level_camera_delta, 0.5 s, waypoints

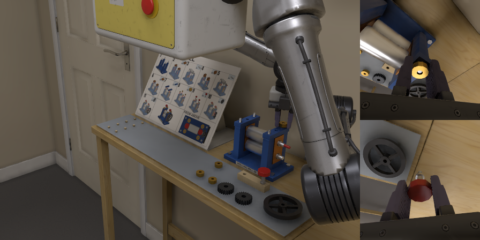R 349 529 873, 0 100 1, 95 0 -32, 34. L 317 510 1158, 0 100 1, 94 0 -33, 24. Base. Camera 668, 0 40 92, 100 -1 0

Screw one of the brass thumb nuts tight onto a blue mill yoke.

R500500499500500500466 L500500498500397500515 B500500500
